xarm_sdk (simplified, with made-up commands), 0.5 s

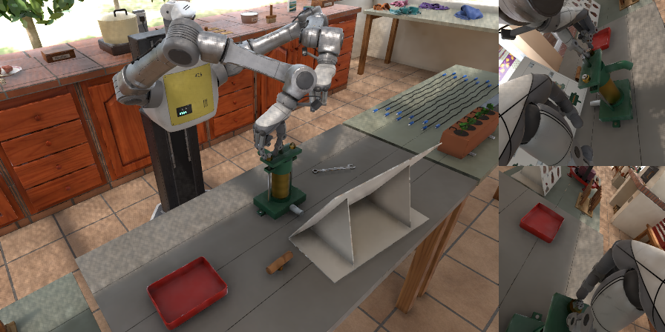R 657 -61 222, 0 0 -100, -22 -98 0, 10, tips 15 32 134, 17 69 135, 7 47 80, -11 43 71. L 603 203 264, 0 -1 -100, -49 87 -1, 14, tips 16 -30 122, 18 -72 124, 7 -47 80, -11 -44 71. Base. Camera 1269 -652 765, -63 53 -57, 65 76 -3
right.set_servo_cartesian([657.4, -61.4, 222.1, 179.7, 0.1, -12.6])
right.set_gripper_position(82)
right.move_thumb(15.5, 31.9, 134.2)
right.move_index(16.6, 69.3, 135.4)
right.move_middle(7.2, 46.9, 79.6)
right.move_ring(-10.7, 43.3, 71.1)
left.set_servo_cartesian([603.5, 203.1, 264.3, -179.6, 0.0, -150.9])
left.set_gripper_position(112)
left.move_thumb(16.2, -29.7, 122.4)
left.move_index(17.5, -72.3, 123.9)
left.move_middle(7.1, -46.8, 80.0)
left.move_ring(-10.7, -43.6, 70.8)
base.move(0.0, 0.0, 0.0)

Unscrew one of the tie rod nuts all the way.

right.set_servo_cartesian([656.9, -62.1, 222.7, 179.6, 0.1, -13.1])
right.set_gripper_position(0)
right.move_thumb(17.2, 40.3, 134.2)
right.move_index(16.8, 64.5, 135.7)
right.move_middle(7.1, 46.9, 79.3)
right.move_ring(-10.6, 43.3, 71.2)
left.set_servo_cartesian([603.3, 203.0, 264.4, -179.7, 0.0, -150.9])
left.set_gripper_position(114)
left.move_thumb(16.4, -30.2, 122.4)
left.move_index(17.3, -72.1, 123.8)
left.move_middle(7.1, -46.9, 79.4)
left.move_ring(-10.7, -43.7, 70.5)
